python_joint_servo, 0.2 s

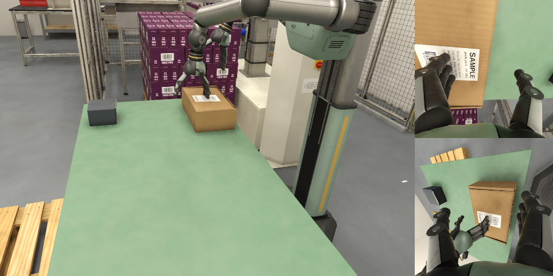R joints 127 44 -126 140 -65 -15 -1, 466 -201 227, 43 1 -90, -90 -2 -43, 126, tips 0 -75 145, 23 74 147, 0 74 147, -23 74 147. L joints 97 -3 -111 70 -72 8 -14, 580 -49 122, 9 2 -100, 99 4 10, 120, tips 0 69 145, 23 -68 146, 0 -68 147, -23 -65 148. Torso joints 813. Base. Camera 838 1181 587, -23 -85 -48, -97 24 4
right.servo_j([2.219, 0.768, -2.191, 2.444, -1.126, -0.258, -0.018])
right.gripper.move(0.126)
right.move_thumb(0.000, -0.075, 0.145)
right.move_index(0.023, 0.074, 0.147)
right.move_middle(0.000, 0.074, 0.147)
right.move_ring(-0.023, 0.074, 0.147)
left.servo_j([1.688, -0.054, -1.933, 1.225, -1.248, 0.134, -0.239])
left.gripper.move(0.120)
left.move_thumb(0.000, 0.069, 0.145)
left.move_index(0.023, -0.068, 0.146)
left.move_middle(0.000, -0.068, 0.147)
left.move_ring(-0.023, -0.065, 0.148)
torso.move(0.813)
base.move(0.000, 0.000, 0.000)

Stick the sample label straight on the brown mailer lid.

right.servo_j([2.220, 0.767, -2.191, 2.443, -1.126, -0.257, -0.018])
left.servo_j([1.715, -0.050, -1.968, 1.292, -1.212, 0.147, -0.176])
left.move_ring(-0.023, -0.067, 0.147)
